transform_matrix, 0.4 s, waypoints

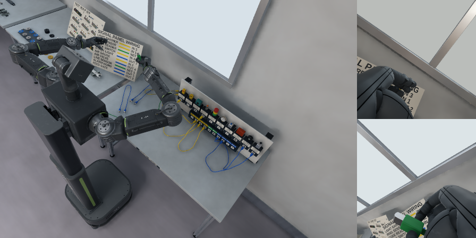R 516 70 478, -14 98 -13, 98 12 -18, 4, tips 16 25 91, 16 46 93, 6 38 53, -8 36 47, -18 35 43. L 507 403 385, 55 -79 -26, -82 -57 0, 81, tips 13 10 103, 18 -89 104, 3 -90 105, -11 -90 102, -24 -88 86. Base. Camera -239 -775 1390, 51 32 -79, 66 -74 13
right matrix: 0.163 0.976 -0.144 0.516 0.155 0.118 0.981 0.070 0.974 -0.182 -0.132 0.478; gripper: 0.004; thumb: 0.016 0.025 0.091; index: 0.016 0.046 0.093; middle: 0.006 0.038 0.053; ring: -0.008 0.036 0.047; little: -0.018 0.035 0.043
left matrix: 0.150 -0.820 0.552 0.507 -0.211 -0.572 -0.793 0.403 0.966 0.002 -0.259 0.385; gripper: 0.081; thumb: 0.013 0.010 0.103; index: 0.018 -0.089 0.104; middle: 0.003 -0.090 0.105; ring: -0.011 -0.090 0.102; little: -0.024 -0.088 0.086
base: 0.000 0.000 0.000

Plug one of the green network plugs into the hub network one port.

right matrix: 0.158 0.977 -0.143 0.511 0.077 0.132 0.988 0.079 0.985 -0.167 -0.054 0.548; gripper: 0.000; thumb: 0.016 0.038 0.085; index: 0.018 0.033 0.084; little: -0.018 0.034 0.044
left matrix: 0.153 -0.825 0.544 0.507 -0.213 -0.565 -0.797 0.403 0.965 0.006 -0.262 0.385
